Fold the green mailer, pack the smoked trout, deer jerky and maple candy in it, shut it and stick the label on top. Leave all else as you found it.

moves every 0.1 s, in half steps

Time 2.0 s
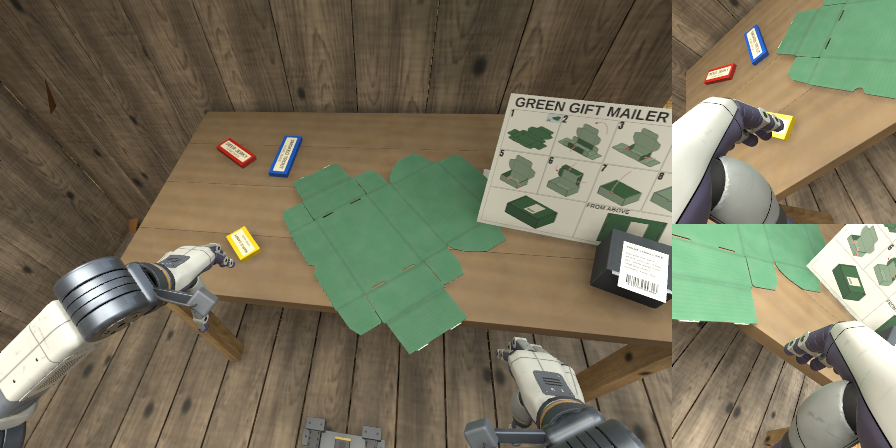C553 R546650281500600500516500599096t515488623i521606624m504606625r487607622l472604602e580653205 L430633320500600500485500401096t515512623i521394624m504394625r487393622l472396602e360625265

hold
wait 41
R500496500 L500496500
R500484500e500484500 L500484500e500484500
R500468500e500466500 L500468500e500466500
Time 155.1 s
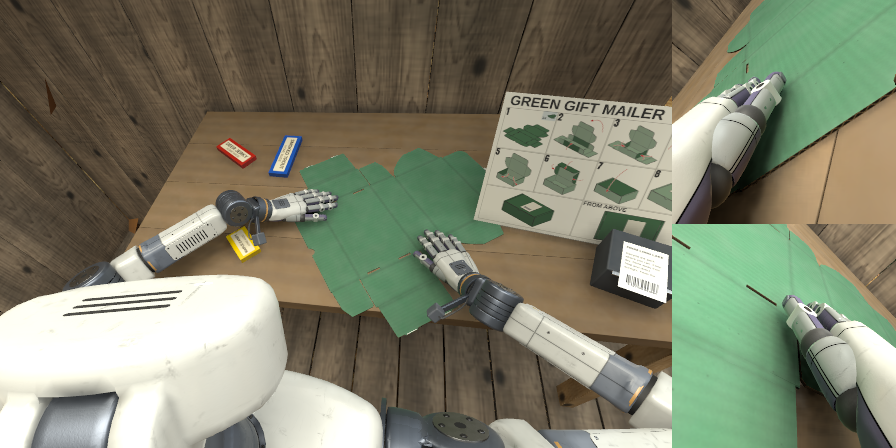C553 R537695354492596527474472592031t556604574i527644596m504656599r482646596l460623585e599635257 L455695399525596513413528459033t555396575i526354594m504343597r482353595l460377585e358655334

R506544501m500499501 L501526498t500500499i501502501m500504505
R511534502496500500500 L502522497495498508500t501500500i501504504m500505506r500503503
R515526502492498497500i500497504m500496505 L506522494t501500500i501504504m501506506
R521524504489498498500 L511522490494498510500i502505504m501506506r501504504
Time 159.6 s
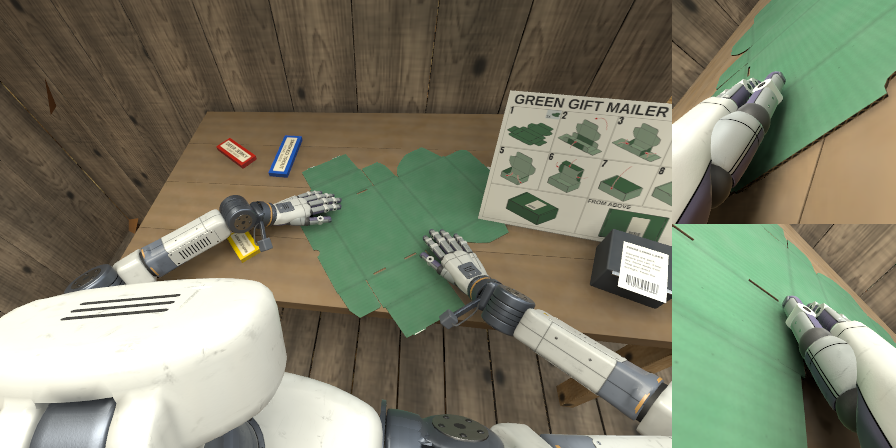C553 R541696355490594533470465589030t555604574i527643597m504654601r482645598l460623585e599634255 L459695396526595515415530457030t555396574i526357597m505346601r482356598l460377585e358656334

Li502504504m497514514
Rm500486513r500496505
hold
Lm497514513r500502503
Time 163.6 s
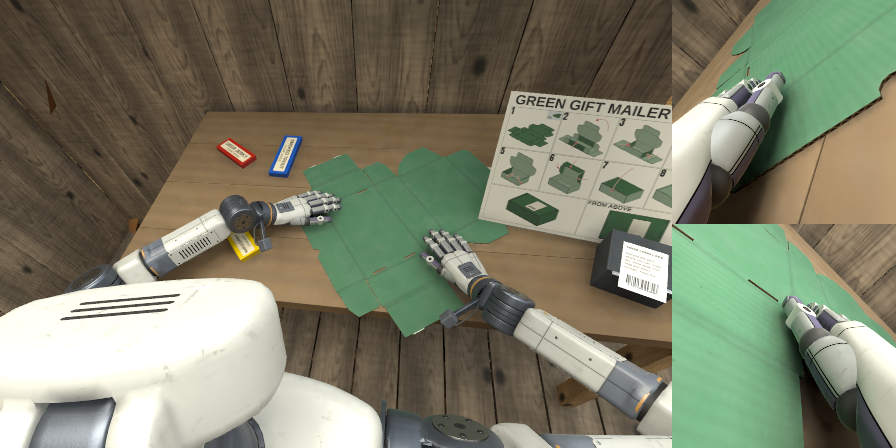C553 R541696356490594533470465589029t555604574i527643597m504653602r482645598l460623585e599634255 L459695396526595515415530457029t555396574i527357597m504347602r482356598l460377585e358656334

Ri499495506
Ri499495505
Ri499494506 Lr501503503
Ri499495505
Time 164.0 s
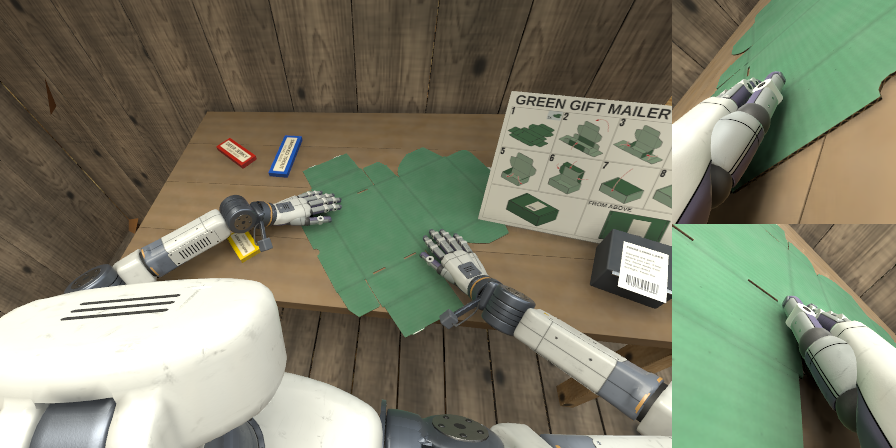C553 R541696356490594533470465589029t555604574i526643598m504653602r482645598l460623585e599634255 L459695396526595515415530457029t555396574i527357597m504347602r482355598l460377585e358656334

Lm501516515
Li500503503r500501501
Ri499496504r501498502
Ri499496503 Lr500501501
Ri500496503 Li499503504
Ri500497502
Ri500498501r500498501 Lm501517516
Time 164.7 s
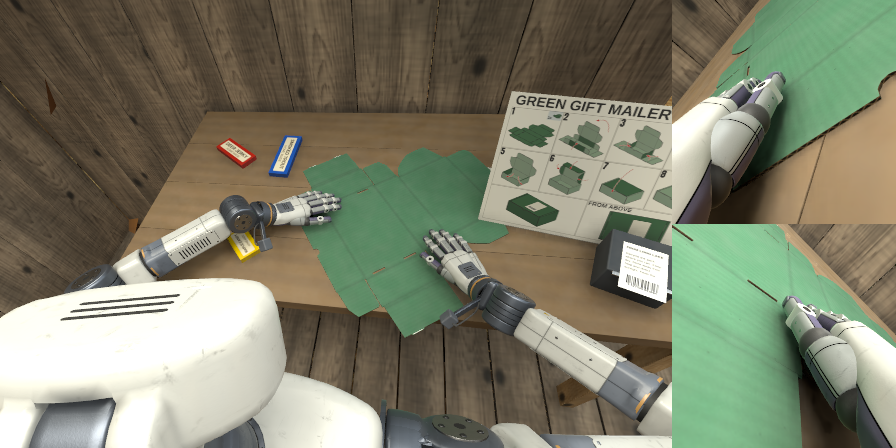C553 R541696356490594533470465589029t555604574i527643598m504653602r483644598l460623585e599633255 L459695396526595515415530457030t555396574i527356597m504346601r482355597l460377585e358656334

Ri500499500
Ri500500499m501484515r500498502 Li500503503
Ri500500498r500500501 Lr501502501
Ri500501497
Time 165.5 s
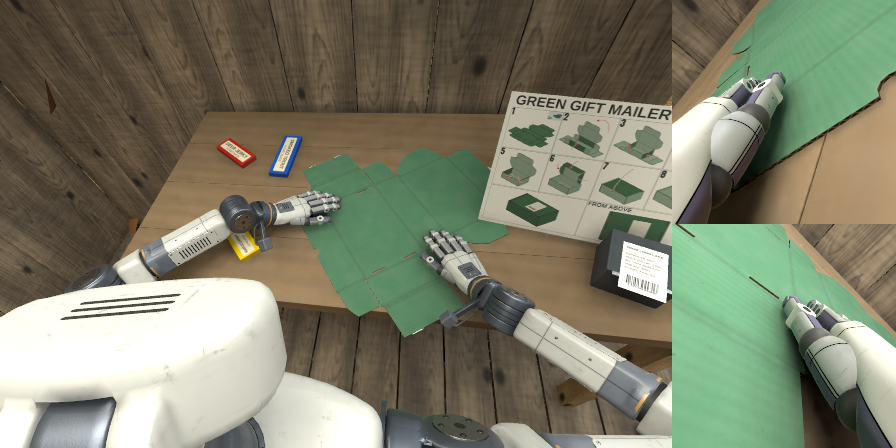C553 R541696355490594533470466589032t555604574i527646594m505655600r483646596l460623585e599634255 L459695396526595515415530457030t555396574i527357597m504346602r483355597l460377585e358656334

Ri500503494 Lr500501502
Ri500499501 Li499504504m502517515
Ri500496506m500480519r500496505
Ri500496507m500479519r499495505 Li499504505m502518515r499500500
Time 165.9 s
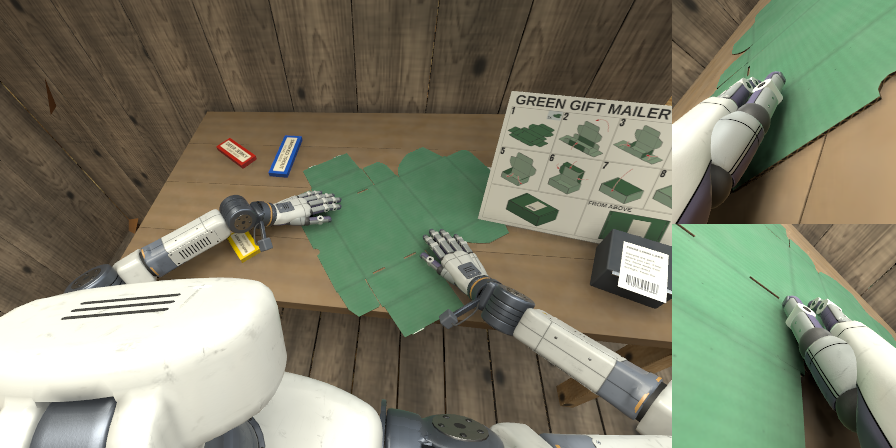C553 R541696355491594533470466589031t555604574i527645594m505655600r483646596l460623585e599634255 L459695396526595515415530456029t555396574i527357597m504346602r483355598l460377585e358656334

hold
Ri500499502
Rm500478519r500495505 Li500504504m501518516
Ri500499501 Lm501519517r500501501
Rm500478519r500495506
Ri500499501r500495506
Ri500498502m500478519 Lm501518516
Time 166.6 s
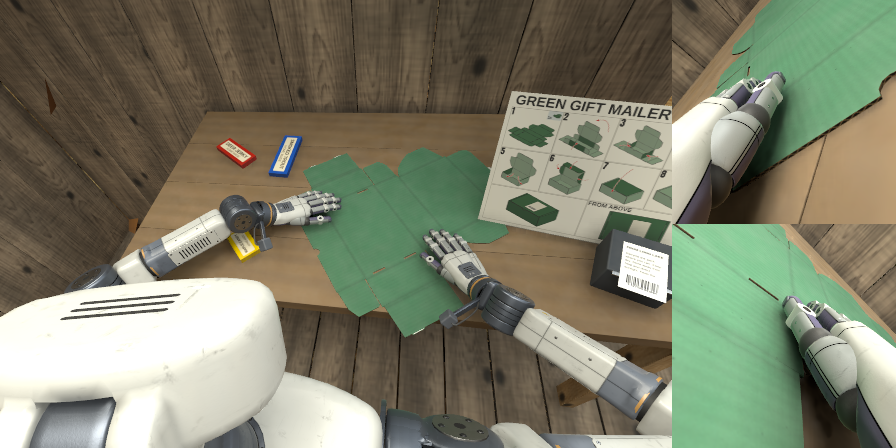C553 R541696356490594533470466589030t555604574i527644596m504654601r482645598l460623585e599634255 L459695396526595515415530457029t555396574i527357597m505347602r482355597l460377585e358656334

Ri500497503
hold
Rr500496505 Li500503504r501501500
Rm500478519
Ri499497503r500496504
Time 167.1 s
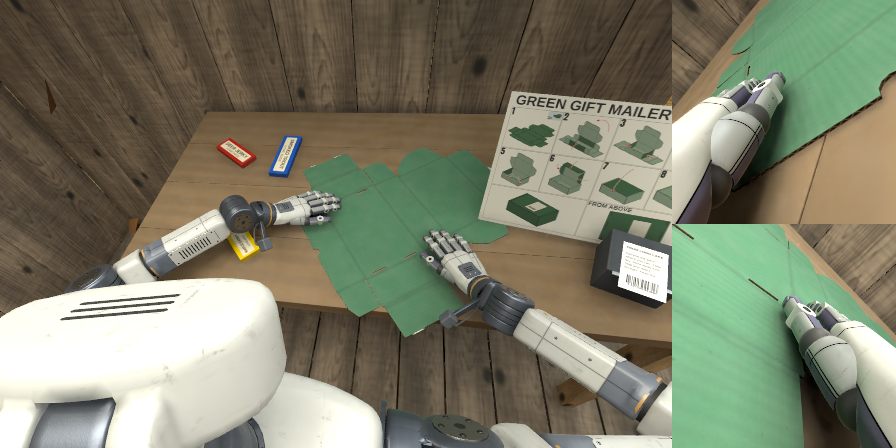C553 R541696356490594533470465589030t555604574i527644596m504654602r482645598l460623585e599634255 L459695396526595515415530457030t555396574i527356597m505347602r483355597l460377585e358656334

Rr500494506 Lm501518517
Ri499497504r500495505 Li499502503r500501502
Ri500498503r500496504
Ri500497503m501478518 Lm500518516
Ri500497503 Lm500517516r499501501
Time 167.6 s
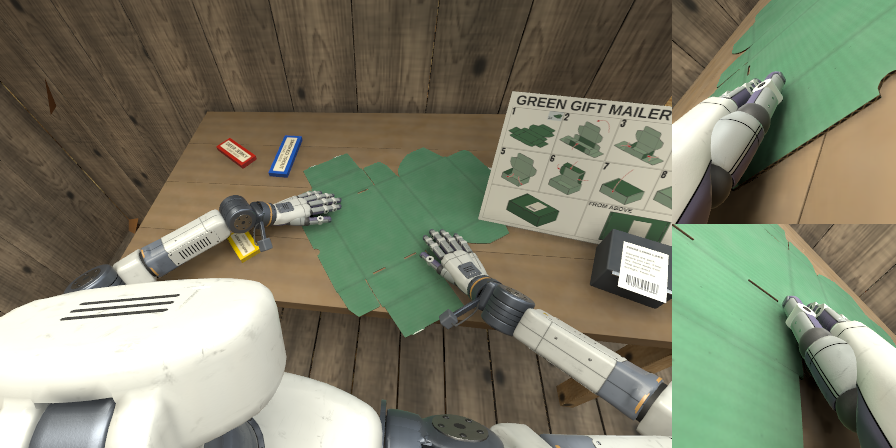C553 R541696356490594533470465589029t555604574i526643597m504653602r482644598l460623585e599634255 L459695396526595515415530457030t555396574i526356597m505346602r483355597l460377585e358656334

Rr500497503 Li500503504
hold
Rm501479518r501497503
Li500503503m500517515
Rr501498503 Li500504504
Li500503502m500517515
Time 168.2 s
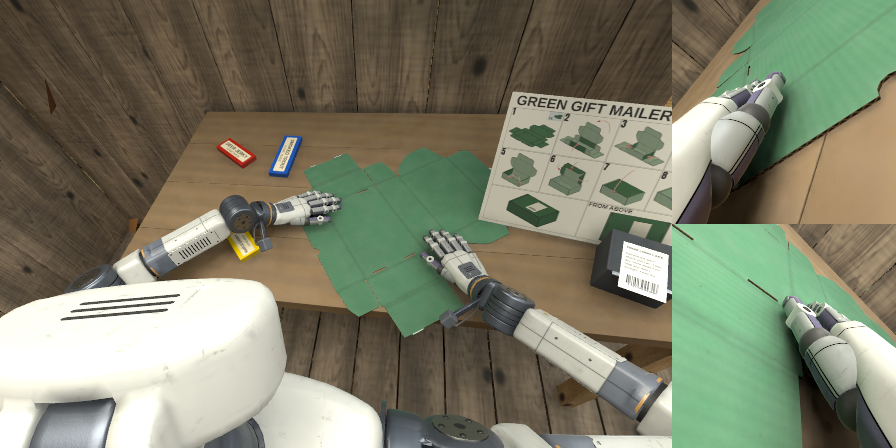C553 R541696356490594533470465589029t555604574i527643597m504653602r482644598l460623585e599634255 L459695396526595515415530457030t555396574i526357597m504346602r482355597l460377585e358656334

Lm500518516r501500501
Ri500498503r500498502 Li501502501
Rr500497503 Li501502501m500517515r501500500
Li501501500
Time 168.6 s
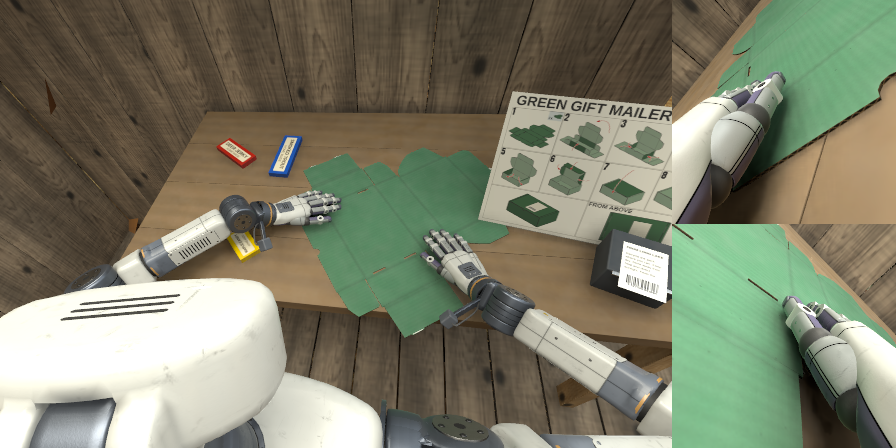C553 R541696355490594533471465589030t555604574i527644597m504654602r483645598l460623585e599634255 L459695396526595515415530457029t555396574i526357598m504347603r483355598l460377585e358656334

Rr500497503 Li501500499
Li501500497r499500500
Li501499497
Rr500498502 Li501499496
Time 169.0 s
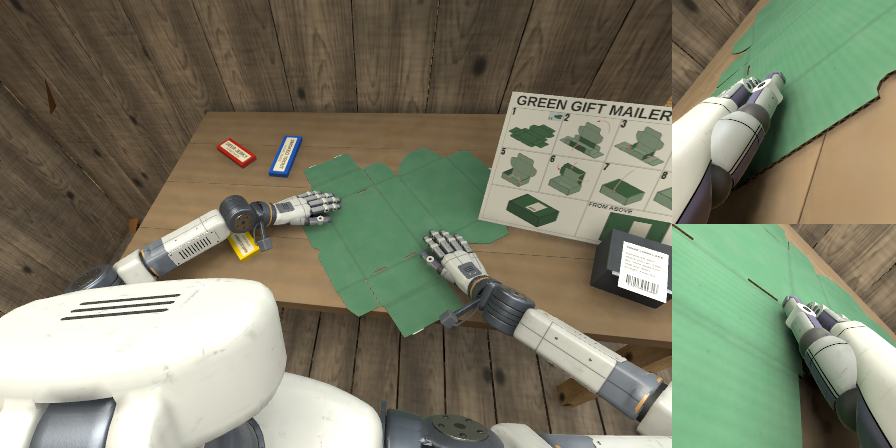C553 R541696356490594533470465589030t555604574i527644597m504653602r483645598l460623585e599634255 L459695396526595515415530457030t555396574i527356595m504346601r482354597l460377585e358656334

Li501500497r500501500
Li500502502m501518516r500501500
Li499502504r500501501
Li499500503m501519517
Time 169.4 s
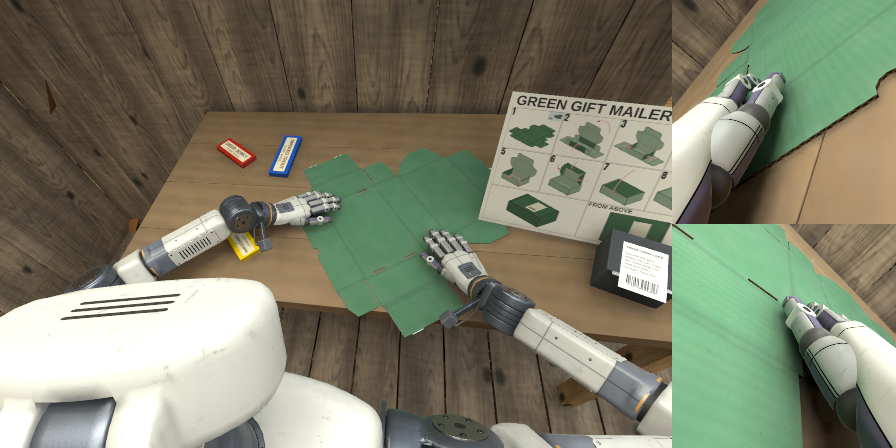C553 R541696356490594533470465589030t555604574i527644597m504654602r482645597l460623585e599634255 L458695396526595515415530457030t555396574i527356595m504346601r482354596l460377585e358656334

Ri499497502
Lr501501502
Li500502503r501502502
hold
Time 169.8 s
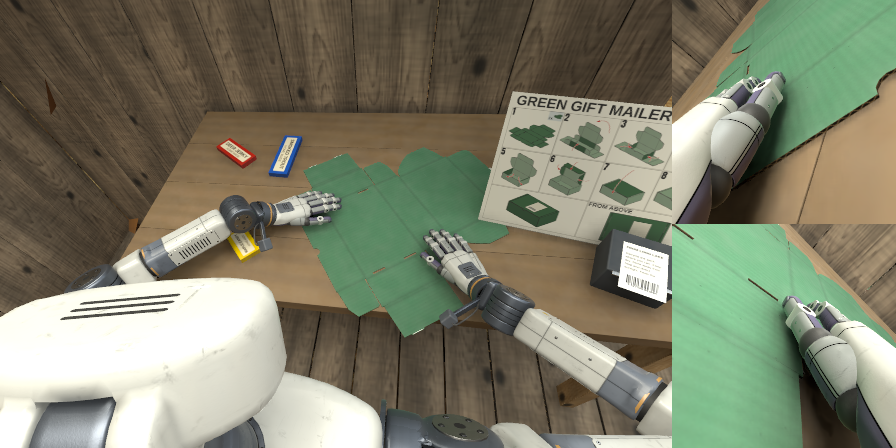C553 R541696356490594533470465589030t555604574i527643596m504654602r482645597l460623585e599634255 L458695396526595515415530457031t555396574i527355595m504346601r482354597l460377585e358656334

Ri500499502r500498503 Lm500520518
Lr500502502
Ri500498503r500497503 Lr500502503
Ri500497504r500498502 Li500502502r500502503
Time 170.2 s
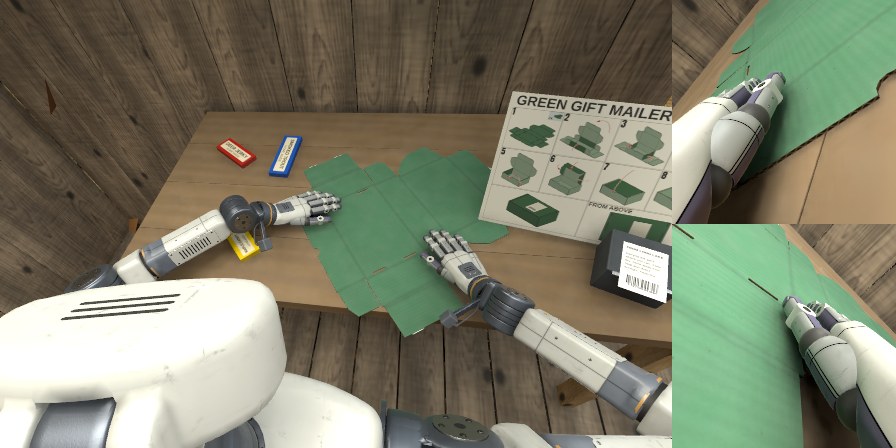C553 R541696356490594533471465589030t555604574i527644596m504654601r482645597l460623585e599634255 L459695396526595515415530457030t555396574i527356596m504346601r483355597l460377585e358656334

hold
Rm500477519r500497503 Li500502502
Ri500497503
Ri500498502 Li500502502
Ri500497503
Lm501520518
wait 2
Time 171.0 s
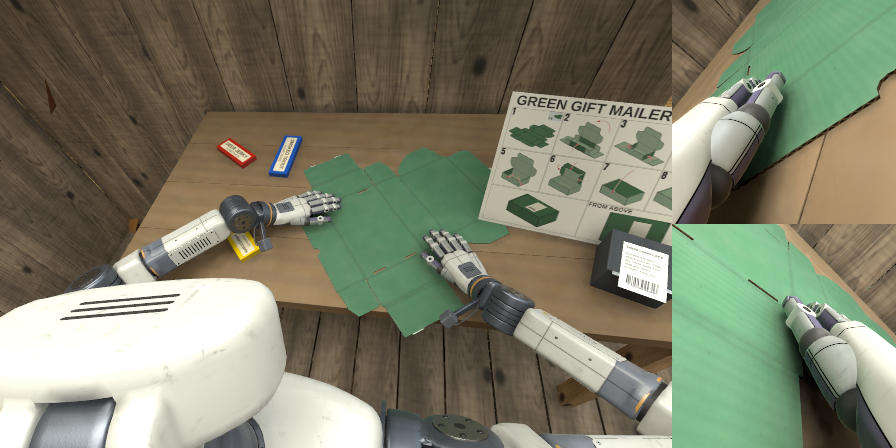C553 R541696356490594533470465589029t555604574i527643597m504653602r482644598l460623585e599634255 L459695396526595515415530457030t555396574i527356596m504346602r483355598l460377585e358656334

Lr499502502
Rr500498503 Li500502502m501520517
Rm501478519 Lr499501501
Lr500501501
Rr500498502 Li500502503
hold
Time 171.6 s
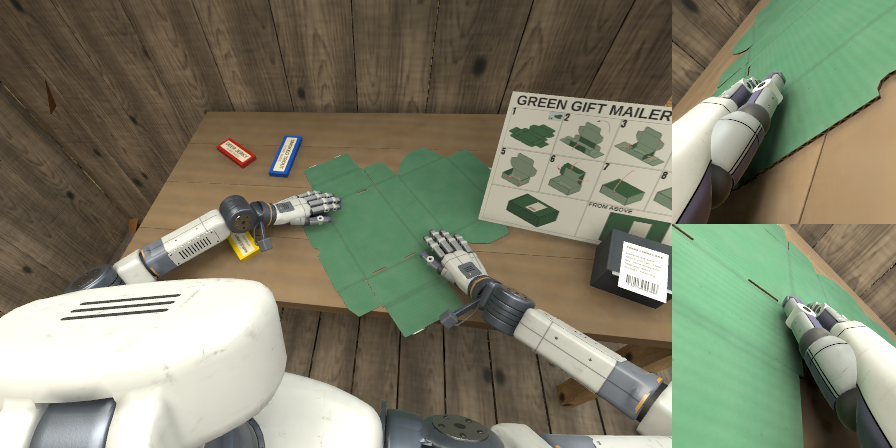C553 R541696356490594533471465589030t555604574i527644597m504654602r482645598l460623585e599634255 L459695396526595515415530457029t555396574i527357597m505347602r482355598l460377585e358656334

Li500502502m500520517
hold
hold
Lm500519516
Ri501497504 Li500502503
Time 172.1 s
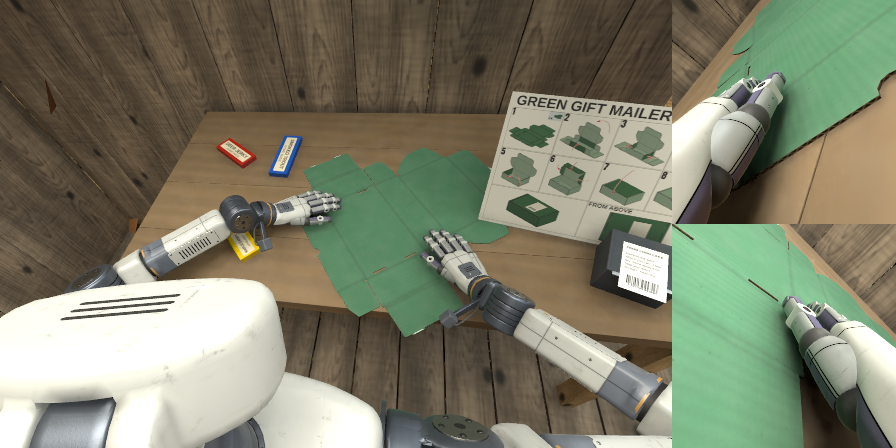C553 R541696356490594533471465589030t555604574i527644596m504654602r482645597l460623585e599634255 L459695396526595515415530457029t555396574i527357597m504347602r482355598l460377585e358656334

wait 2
Rm501477519 Li500502502
Ri500496504 Li500501501
Lr501500501
Ri500497503 Li499502502
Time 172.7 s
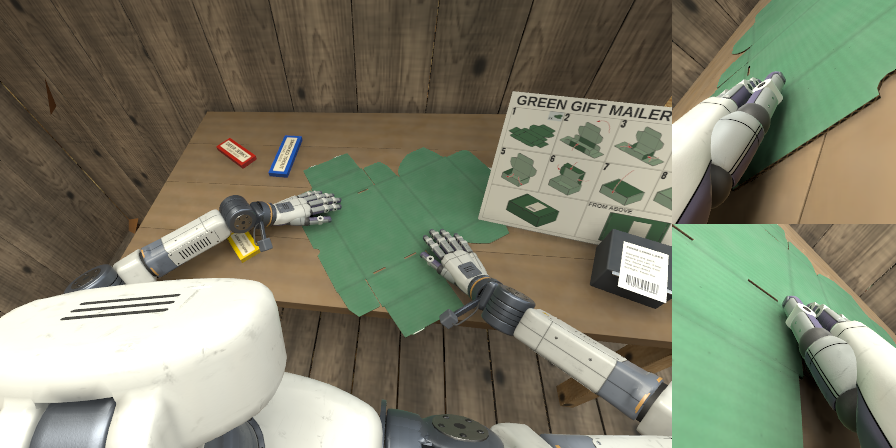C553 R541696356490594533471465589029t555604574i527643597m504653602r482645598l460623585e599634255 L459695396526595515415530457030t555396574i527356596m504347602r482355597l460377585e358656334

Lr501500500
hold
hold
Li500502502r499500499
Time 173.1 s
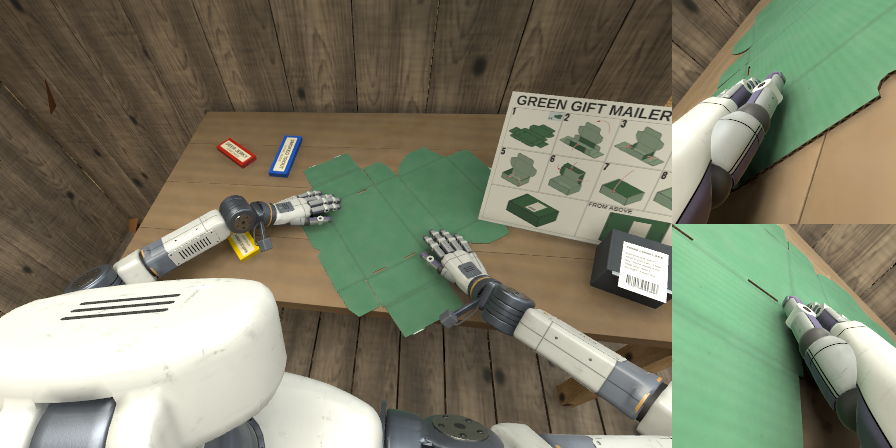C553 R541696356490594533471465589029t555604574i527643597m504653602r483645597l460623585e599634255 L459695396526595515415530457029t555396574i526357597m504347602r483356598l460377585e358656334

Rr501498502
hold
Lm500518516r499500498
Rm501478518 Li500502503r499500498
Lr499500498
Rr500498502 Li501502502r499499497
Lr499499496
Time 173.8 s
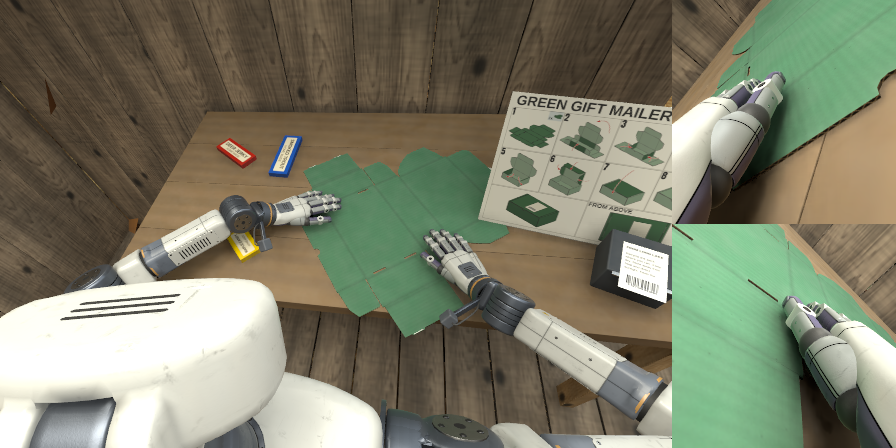C553 R541696356490594533471465589029t555604574i527644597m504653602r483645597l460623585e599634255 L459695396526595515415530457029t555396574i526357597m504347602r482355598l460377585e358656334

Lr499498495
Rr500498503 Lr499498495
Lr500500501
Lr501502504
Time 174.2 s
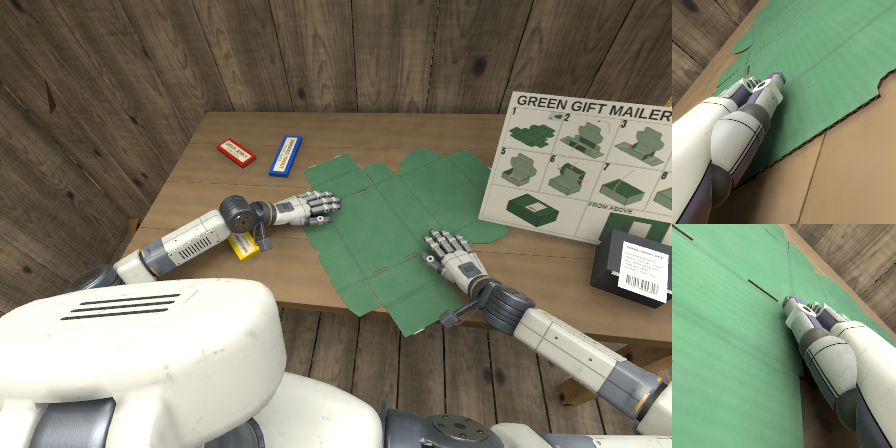C553 R541696356490594533471465589029t555604574i527644597m504653602r482645598l460623585e599634255 L459695396526595515415530457030t555396574i527356596m505346602r482353595l460377585e358656334

Rr500498502 Li500502503
Rr500499501
Lr500500501
Rr500498502
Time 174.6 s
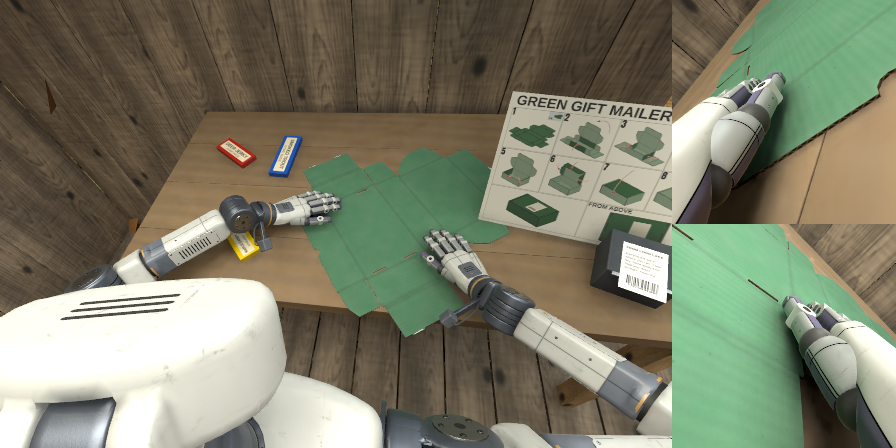C553 R541696356490594533471465589030t555604574i527644597m504653602r482645597l460623585e599634255 L459695396526595515415530457030t555396574i527356596m505346602r482354597l460377585e358656334

Li500502502m500519517
hold
Rm501478519 Lr500501500
Li500503503
hold
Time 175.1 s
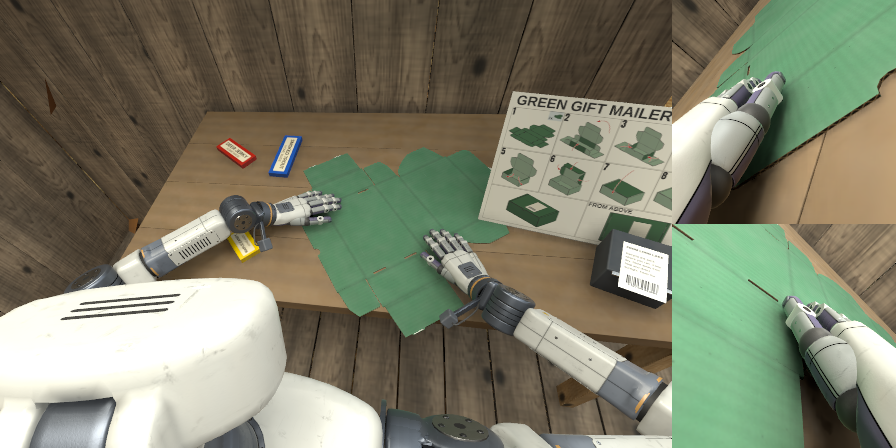C553 R541696356490594533471465589030t555604574i527644597m504654602r482645597l460623585e599634255 L459695396526595515415530457029t555396574i527357597m505347602r482355598l460377585e358656334

hold
Li500502503
Ri501496503 Lr500499498
Lr500499498
Li500501501r500499498
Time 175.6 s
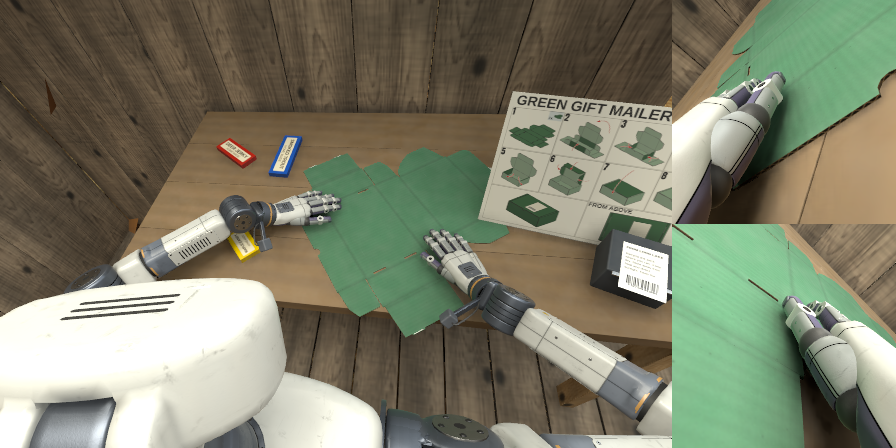C553 R541696356490594533471466589029t555604574i527643596m504654601r482645597l460623585e599634255 L459695396526595515415530457029t555396574i527356597m505347602r483356598l460377585e358656334

Ri500496504r500498503 Lm499518517r500499497
Lr499499496
Ri500495505 Li500502502r499498495
Ri500497504r501497503 Lm499517516r499498495
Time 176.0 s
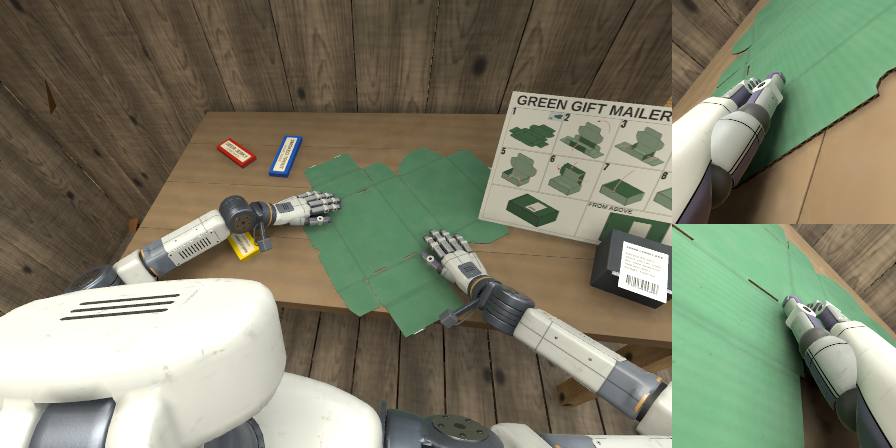C553 R541696356490594533471466589029t555604574i527643596m504654602r482645597l460623585e599634255 L458695396526595515415530457030t555396574i527356596m504346602r482355596l460377585e358656334

Rm501477520r501496504 Li500503503m500518517r500500501
Rr501497503 Lr501502504
Ri500496505r500498502 Lm500518517
Rm501477519 Lm500519517
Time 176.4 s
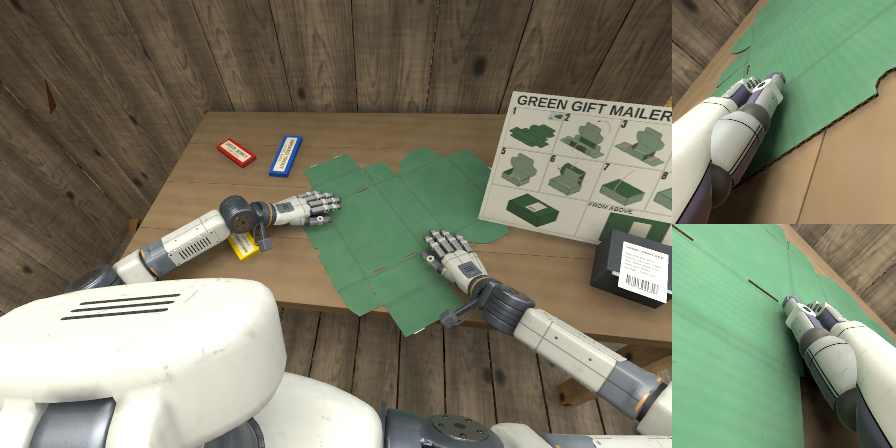C553 R541696356490594533471465589029t555604574i527643597m504654602r482645597l460623585e599634255 L458695396526595515415530457030t555396574i527356596m504346601r482355597l460377585e358656334

Rm501478519
Ri500497504 L497526498491498511500i500503504
R507532497483500497500 L494526491491496511500m500518515
R508532498483496497500 L492528483491494511500
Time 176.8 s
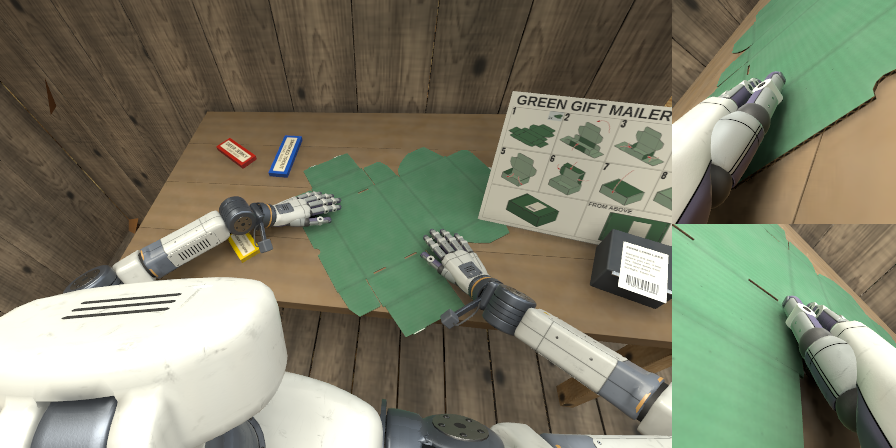C553 R542696356489594533470465589030t555604574i527644597m504654602r482645597l460623585e599633255 L458695395526595515416530455030t555396574i527356597m503346601r482355597l460377585e358656333

R511530497483494497500i500498503m501478518 L490528478491492511500i500503503m501519516
R511530497483494497500 L492526476491492511500i500503503m501520517
R510530499i500496504 L494526480491494511500m502520517r500501502
R508530498484500495500i500497503m501477519r500497503 L494526487494496510500i500504504
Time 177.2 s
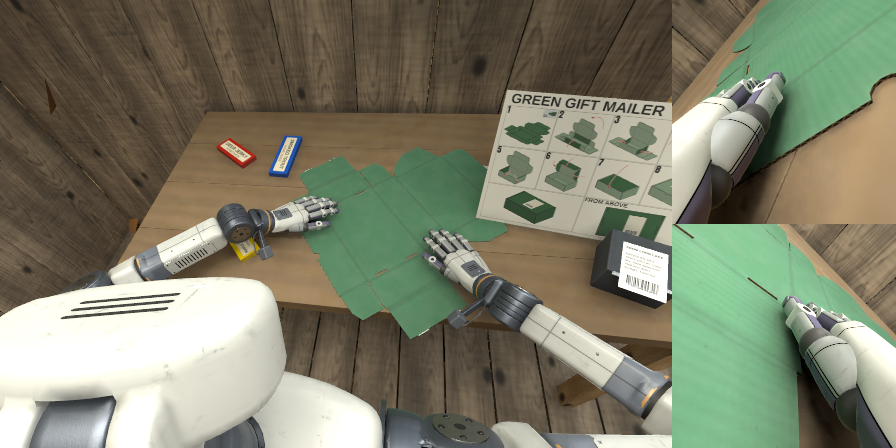C553 R542696356488594533465465587029t555604574i527643597m505653602r483645597l460623585e600632255 L457695391525595516418530451030t555396574i526356596m502346601r482354597l460377585e355657331

Ri499496504
Ri499498502 Li501503504m503520518r500500499
R507530497482504496500i499498502m500478518 L497528498491500511500m503521518r499500500
hold
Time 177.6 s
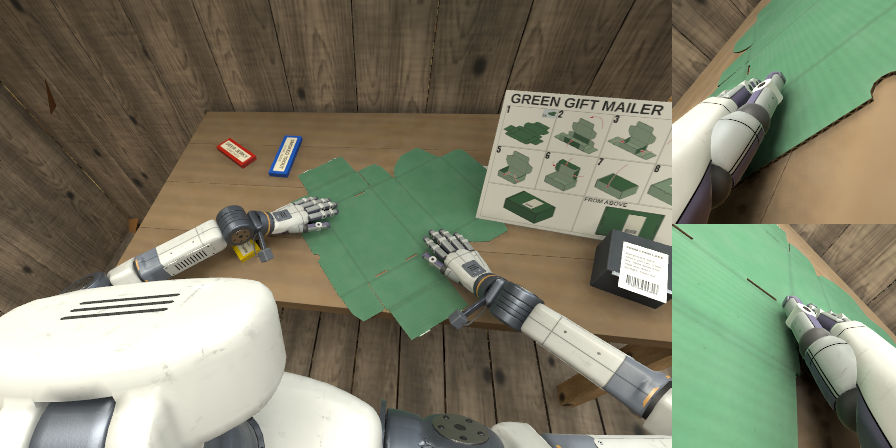C553 R543696356487594532464465587029t555604574i527643598m505653602r483644598l460623585e600632255 L457695391525595517418530451030t555396574i527356597m503347602r482354597l460377585e355657330

Ri499498501 Lm503520517r500501501
Ri499498501 Lr501500500
Ri499498500 Lm504520517r501501500
Ri499499499 Li500504503
Ri500500498
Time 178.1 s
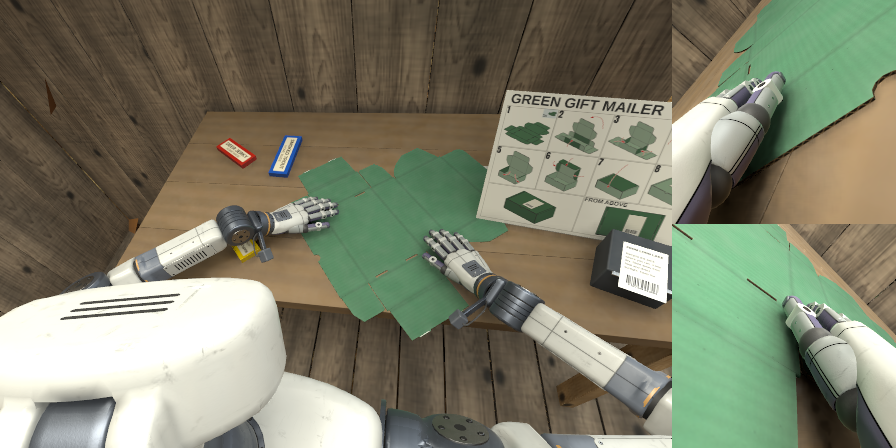C553 R543696356487594532464465587029t555604574i527643597m505653602r483644598l460623585e600632255 L457695391525595517418530451030t555396574i527356597m504347602r483355597l460377585e355657330

Ri500500499 Li499503502
Ri500501497r499498503 Li499504504m503520517r500500501
Ri500502497m499478519 Lr500499500
Ri500500501 Lr500500501
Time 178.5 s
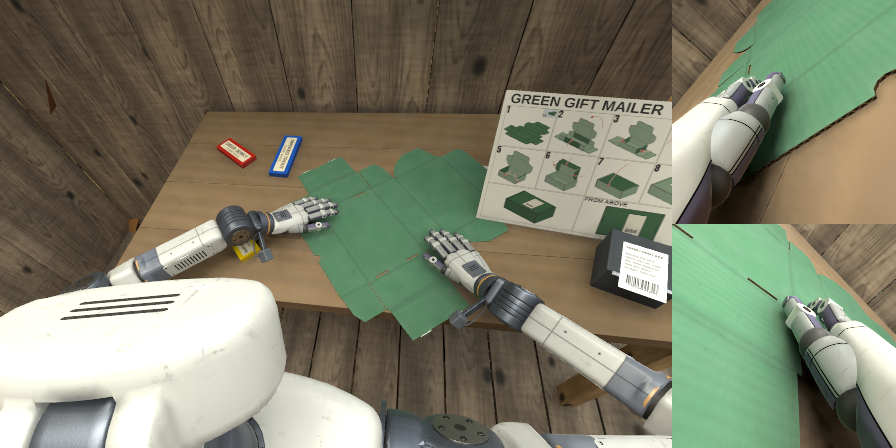C553 R543696356488594532465466587030t555604574i527644594m505653601r483645597l460623585e600632255 L457695391525595517418530451029t555396574i527357597m505347602r483355597l460377585e355657330

Ri500501501r499498502
Ri500500502r499497503 Li499504504r500501500
Ri500499503r499498502 Lr500499498
Rr500497503 Li498503504m502519518r500499499
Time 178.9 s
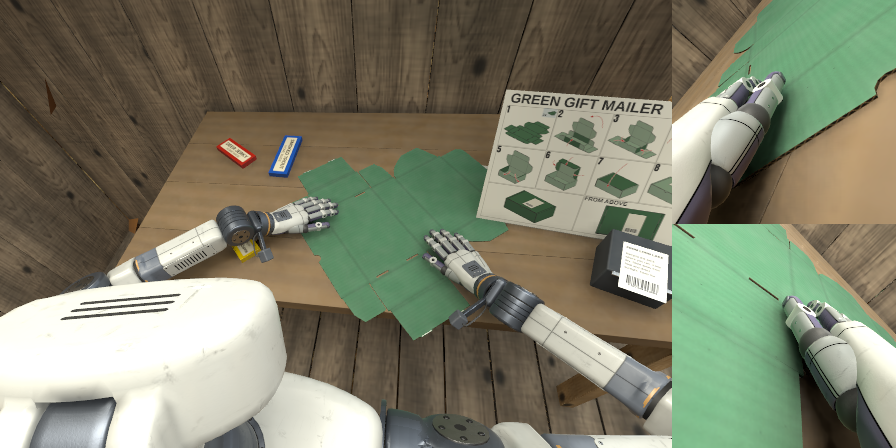C553 R543696356488594532465466587031t555604574i527645594m504654601r482645597l460623585e600632255 L457695391525595517418530451029t555396574i527357597m505347602r483355597l460377585e355657330

Ri500499501m500477520 Lr500501501
Ri500499501r500497504 Lr500502502
R503530499i500499501m500477520 Li499503504m502521518
Ri500499501m500477520 Lm501522519
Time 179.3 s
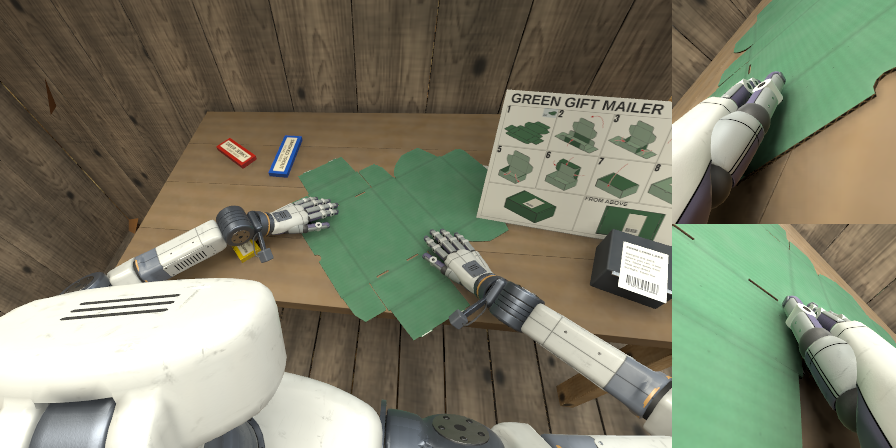C553 R543696356488594532465465587030t555604574i527644597m504654602r482645598l460623585e600632255 L457695391525595517418530451030t555396574i526357597m505346602r483355597l460377585e355657330

Ri501500500r500498502 Lm501522518
Ri500499501 L497528501i500502503m501521518
Ri501500499m501477519 Li500502502m501520517
Ri501499500r501497503 Li500503503m501518516
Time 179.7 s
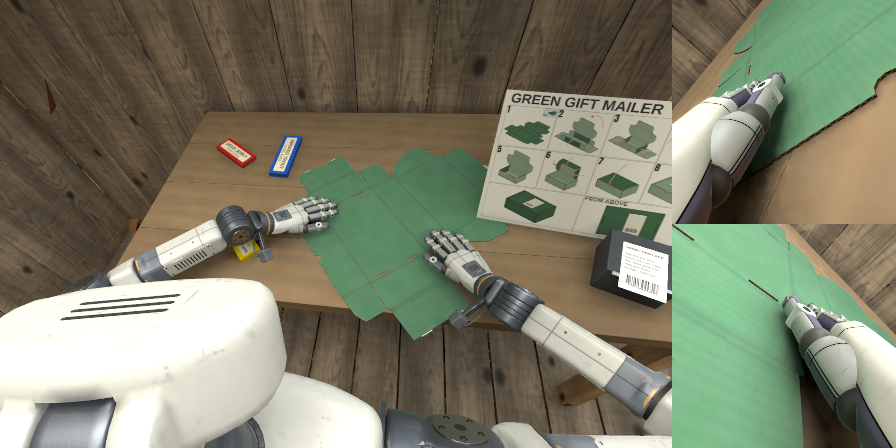C553 R543696356488594533465465587030t555604574i527644597m504653602r482645597l460623585e600632255 L457695391525595517418530451029t555396574i526357598m505347603r483355597l460377585e355657330

Ri501500499 Li500502502
Ri501499500 Lm501518515
Ri501500499r501498502
Ri501501496 Li501501500
Ri501502495 Li501501500
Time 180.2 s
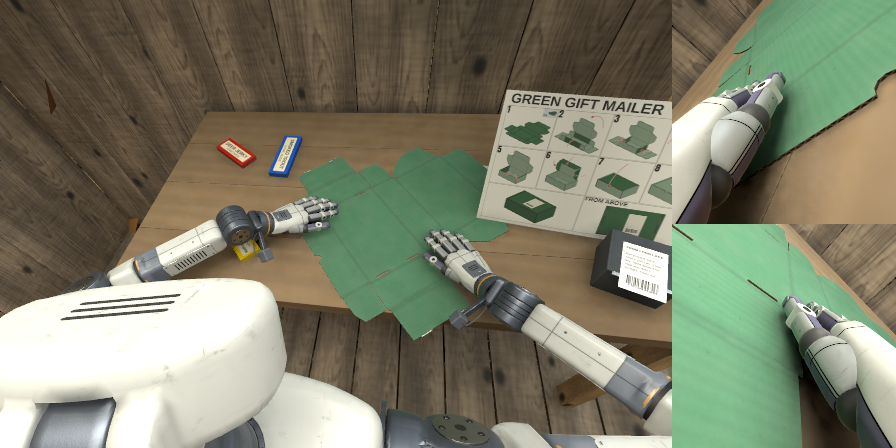C553 R543696356488594533465465587030t555604574i527644596m504653602r482645597l460623585e600632255 L457695391525595517418530451029t555396574i526357598m505347603r483355597l460377585e355657330

Ri501503494 Li501501500
Ri499500500 Li501501500m501517515
Ri499498503 Li501501499
Ri499498504 Li501501499
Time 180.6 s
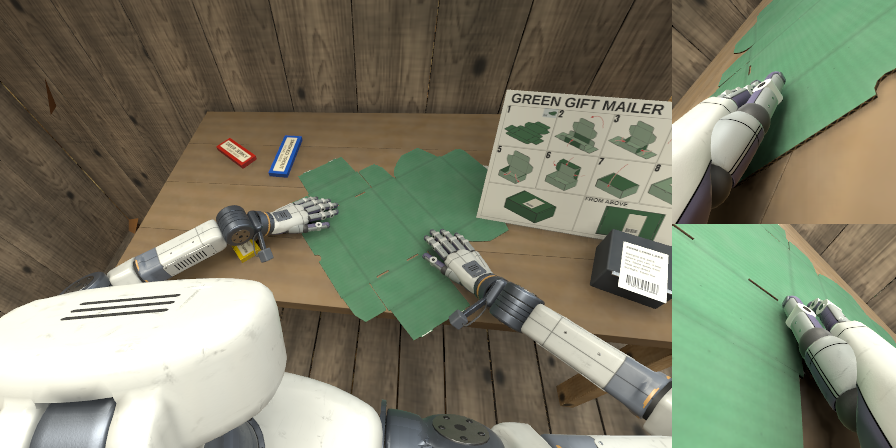C553 R543696356488594532465465587030t555604574i527644595m504654602r482645597l460623585e600632255 L457695391525595517418530451029t555396574i526357598m505347602r483355597l460377585e355657330

Ri500498503 Li501500498
Ri500499502 Li501500497
Li501499496
hold
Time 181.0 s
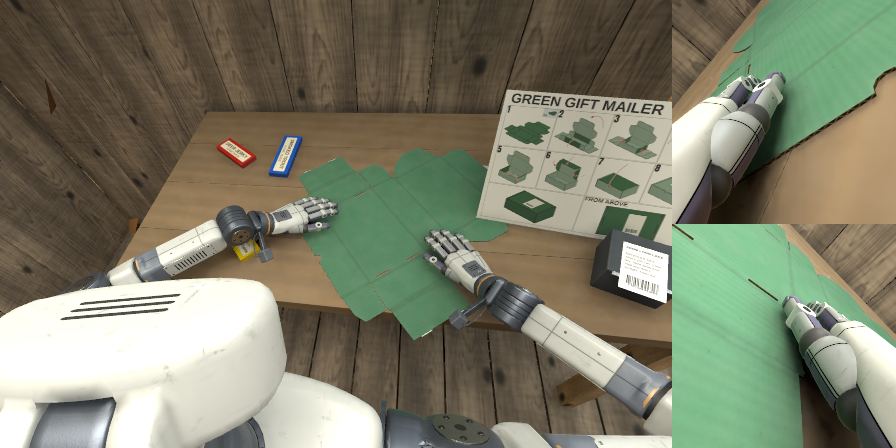C553 R543696356488594532465465587030t555604574i527644596m504654602r482645597l460623585e600632255 L457695391525595517418530451030t555396574i527356595m505346601r483355597l460377585e355657330

Li501499497
Ri500499502 Li500499500
Li500499500
Ri500499501m501476519 Li499499501
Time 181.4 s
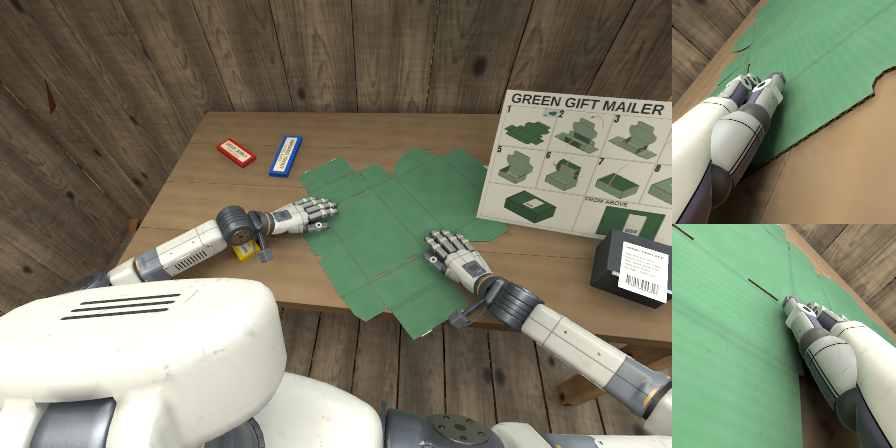C553 R543696356488594532465465587030t555604574i527644596m504654602r482645597l460623585e600632255 L457695391525595517418530451031t555396574i528355593m505346601r482354596l460377585e355657330

Ri500496504 Li499502504r500501502
Ri499495505r500498503 Lm500519517
Ri500499500r500498503
Rm501477519 Lr499500500
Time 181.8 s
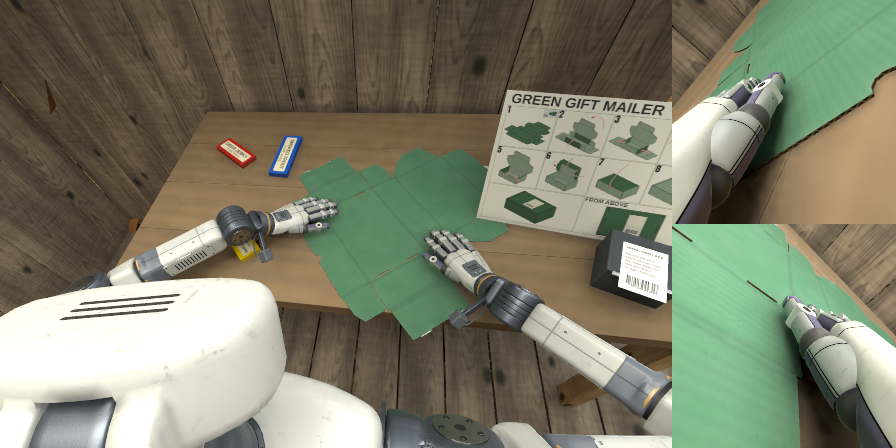C553 R543696356487594533465465587029t555604574i527643598m504652603r482644598l460623585e600632255 L457695391525595517418530451030t555396574i527355596m504346601r482354596l460377585e355657330

Ri500500499 Lr500501501
Ri500500499r501499501 Lr500501501
Ri500500499m501478518r501498502 Lm501520518r500501500
Ri500500498r500499501 Lr500502502
Ri500499498r500499501
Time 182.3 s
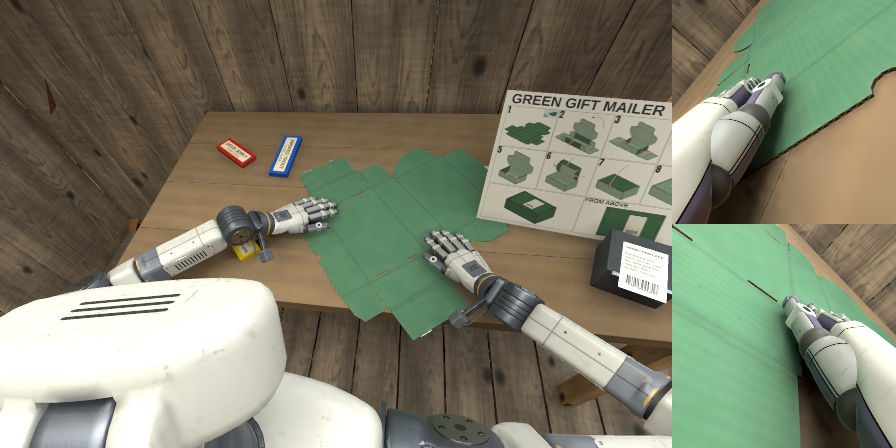C553 R543696356487594533465465587029t555604574i527643597m504653602r482645598l460623585e600632255 L457695391525595517418530451030t555396574i527355596m504346601r482355597l460377585e355657330

Ri500500497
Ri500499498 Li501502502
Ri500500498m501478519
Ri500501499 Li500503502m501520518
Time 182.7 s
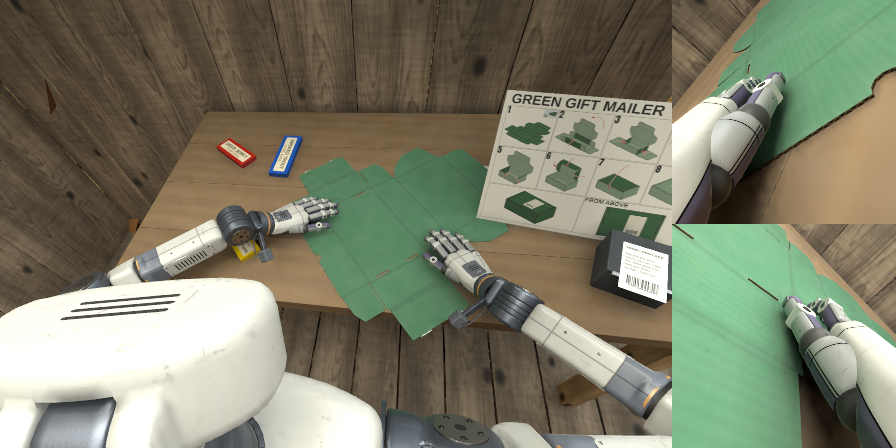C553 R543696356488594532465465587030t555604574i527643594m504654601r482645597l460623585e600632255 L457695391525595517418530451030t555396574i527356596m504346601r482355597l460377585e355657330

Ri500502500
Ri500502500 Li500503503m502521518
Ri500499502m501476521r500497503 Li500500501
Ri500498503
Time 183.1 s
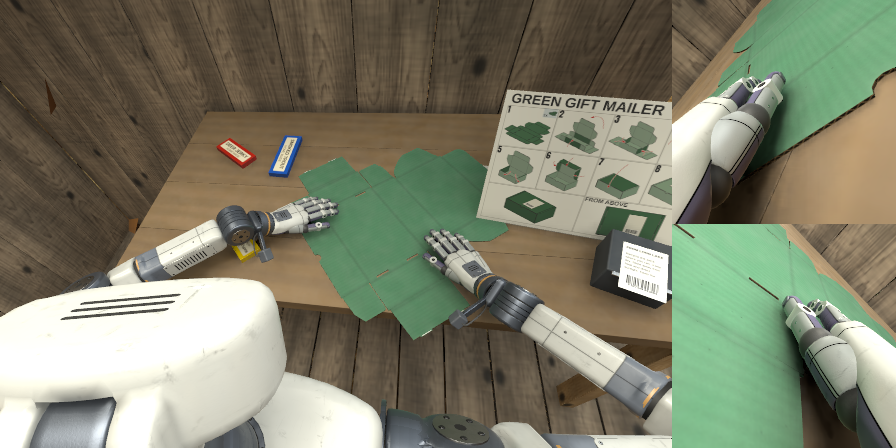C553 R543696356488594532465466587031t555604574i527645594m504654601r482646596l460623585e600632255 L457695391525595517418530451030t555396574i527356596m504347602r482355597l460377585e355657330

Rr500497504 Li500502502
Rr500497504 Li500503503r501501501
Ri500498502
Li500502503
Ri500498502m501476520 Lr500501501
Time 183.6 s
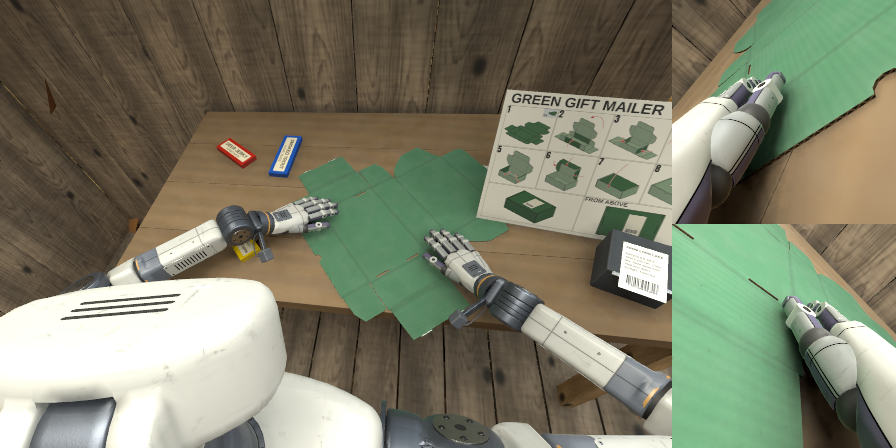C553 R543696356488594532465465587030t555604574i527644596m504654601r482645597l460623585e600632255 L457695391525595517418530451029t555396574i527357597m504347602r483355597l460377585e355657330

Ri500498503
Rm501475520
Rr500497503
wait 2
Lm501520517
Lr499500500
